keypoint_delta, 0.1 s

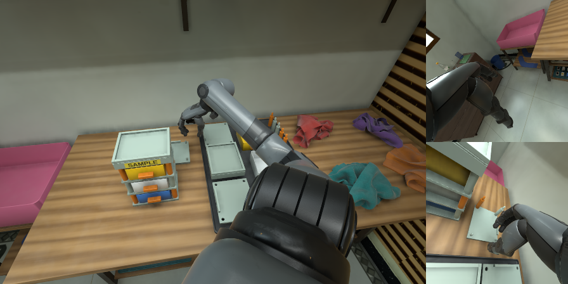R -82 521 632, -2 100 2, -98 -2 21, 37, tips 17 20 124, 26 73 124, 6 74 125, -13 40 67. L -461 411 -133, 0 100 0, 87 0 -49, 96, tips 17 13 122, 29 -106 123, 6 -107 125, -18 -107 121. Base. Head -61 42. Camera 655, 0 67 74, 100 0 0

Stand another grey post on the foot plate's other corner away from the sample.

R527500509503500489500500511t500500500i500500500m500501500r500500500 B500500500
